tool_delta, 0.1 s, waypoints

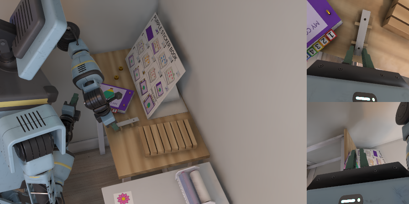R -291 1265 1183, 15 -3 99, 9 -100 -4, 12. L -115 1310 1072, 32 94 15, 40 1 -91, 25. Base. Camera 2154, 3 73 68, 100 -4 0

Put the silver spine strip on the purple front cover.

R500500500501500500500 L500500500500500500488 B500500500
